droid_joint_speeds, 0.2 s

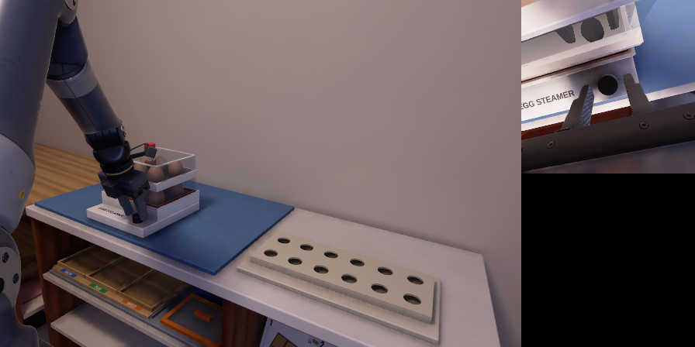R joints -36 46 83 -17 38 48, 524 283 69, 31 0 -95, 1 -100 0, 42. Torso joints 547. Base. Camera -15 -344 426, 85 44 -29, 48 -88 6

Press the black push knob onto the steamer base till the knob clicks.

[-0.06, -0.34, 0.10, 0.06, 0.24, -0.03, 0.36, 0.000, 0.000, 0.000, 0.00]
